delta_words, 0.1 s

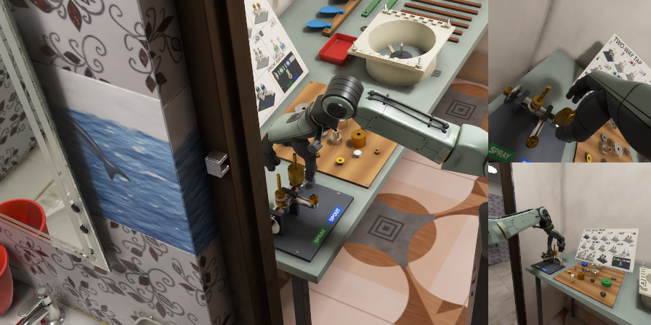R -28 1244 1291, 0 100 0, -84 0 54, 71, tips 20 10 149, 30 100 150, 8 100 150, -13 48 78. Camera 1347, -7 68 73, 99 10 0

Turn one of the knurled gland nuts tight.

R left 3 away 1 close 1t500501500i500501500m500501500r500500501
